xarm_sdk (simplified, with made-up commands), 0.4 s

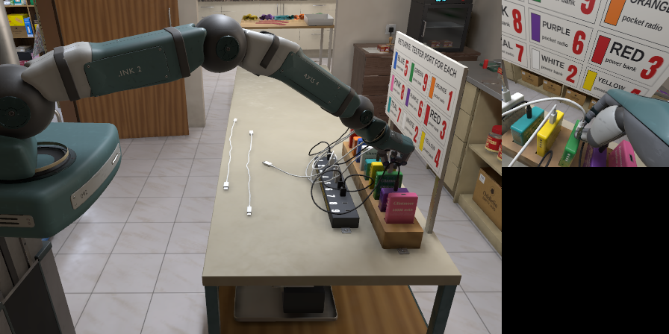R 753 399 152, 4 41 -91, 100 1 4, 0, tips 15 37 124, 16 57 126, 7 45 62. Base. Camera 473 -588 639, -8 89 -45, 100 8 -1
arm.set_servo_cartesian([752.9, 399.3, 151.5, 177.2, -24.1, 91.5])
arm.set_gripper_position(0)
arm.move_thumb(14.6, 37.3, 124.3)
arm.move_index(16.0, 57.5, 125.9)
arm.move_middle(6.6, 44.6, 62.4)
base.move(0.0, 0.0, 0.0)

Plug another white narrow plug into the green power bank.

arm.set_servo_cartesian([753.1, 399.4, 140.9, 178.0, -24.1, 91.2])
arm.set_gripper_position(2)
arm.move_thumb(19.5, 72.8, 105.6)
arm.move_index(23.4, 22.3, 105.9)
arm.move_middle(6.6, 44.1, 63.2)
